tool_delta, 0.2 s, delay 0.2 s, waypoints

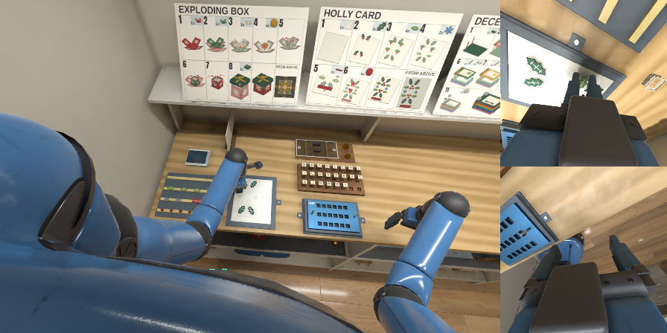R 529 803 241, 0 100 0, 92 0 -39, 94. L -48 891 450, 0 100 0, -20 0 98, 18. Base. Head 23 58. Camera 919, 0 85 53, 100 0 0

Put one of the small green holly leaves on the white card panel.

R500500500 L500500509500500501482 B499500500
